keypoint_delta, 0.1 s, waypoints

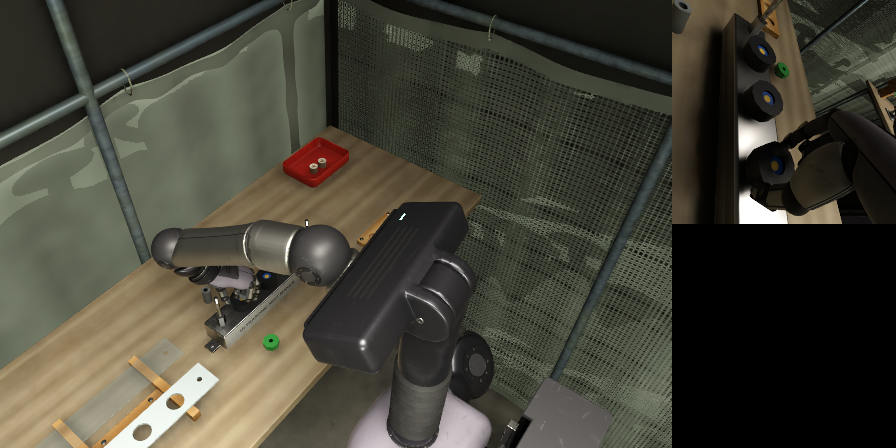R -191 915 713, 0 100 0, 98 0 17, 24, tips 13 14 104, 13 63 106, 5 38 53, -8 37 47. Base. Camera 977, -1 71 71, 100 1 0

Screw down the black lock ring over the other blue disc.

R500499501515501501485501499t500504500i500496500m500499500r500500500 B500500500
